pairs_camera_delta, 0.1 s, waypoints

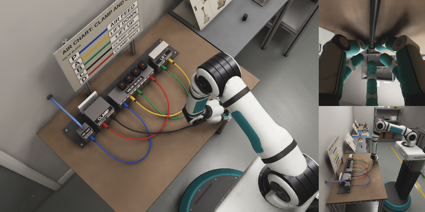R 298 20 1492, 65 -3 76, 25 -94 -25, 29, tips 0 -22 147, 22 -7 146, 13 18 147, -13 18 146, -21 -7 147. Base. Camera 2264, 0 -38 -93

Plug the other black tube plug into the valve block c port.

position x=+0 y=+1 z=+3 rotation rx=+0.2 ry=-0.4 rz=-0.8 grip=-7 thumb thumb_x=+0 thumb_y=+5 thumb_z=+0 index index_x=-4 index_y=+1 index_z=+0 middle middle_x=-3 middle_y=-4 middle_z=+0 ring ring_x=+3 ring_y=-4 ring_z=+0 little little_x=+5 little_y=+2 little_z=+0 | base forward=+0 left=+0 turn_left=+0.0
